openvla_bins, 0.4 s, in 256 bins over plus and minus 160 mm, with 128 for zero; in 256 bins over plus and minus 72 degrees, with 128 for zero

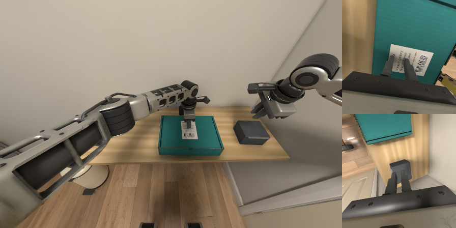R 332 -1 445, 4 46 89, 0 -89 46, 12. L 92 49 601, 10 71 70, -3 71 -71, 28. Base. Head 0 45. Camera 548, 0 -71 -71

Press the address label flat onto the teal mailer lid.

141 123 123 124 125 130 28 128 130 114 128 128 128 64 128 128 128 128 128
